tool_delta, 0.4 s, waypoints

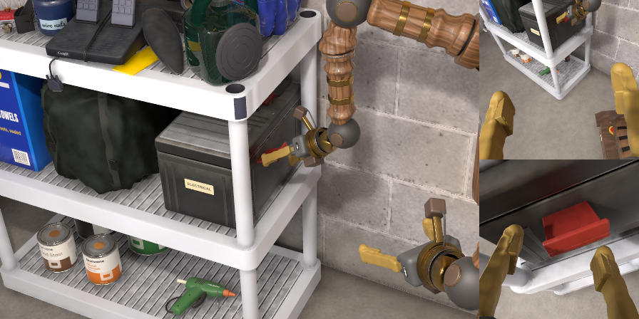R 36 1099 1558, -66 61 44, 74 41 54, 72. L 204 848 961, -30 38 87, 92 -11 37, 100. Camera 1746, -3 57 82, 100 6 0

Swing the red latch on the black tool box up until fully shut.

R546469489501520500500 L500500500500500500500
